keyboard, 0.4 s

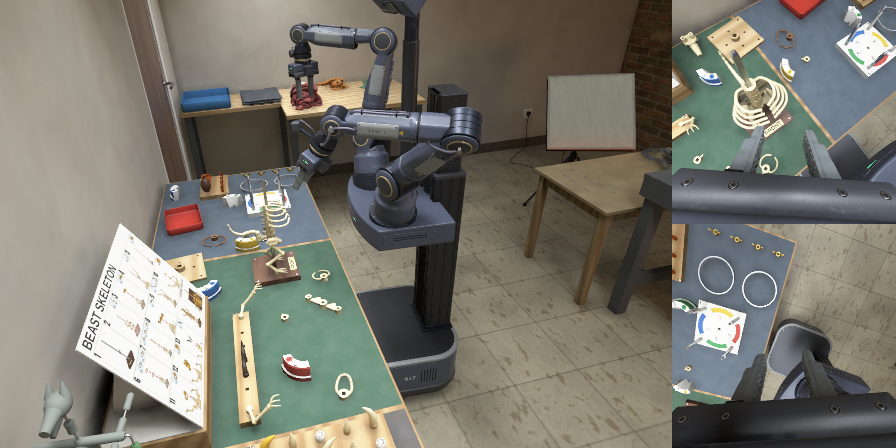R -142 455 1783, 0 100 0, 81 0 59, 40. L -123 545 1164, -47 85 24, 46 1 89, 44. Base. Camera 849, -2 51 86, 100 5 0

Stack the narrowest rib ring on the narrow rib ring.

R> d2 r2 s4 L> d2 s3 B -19 62 -5.7
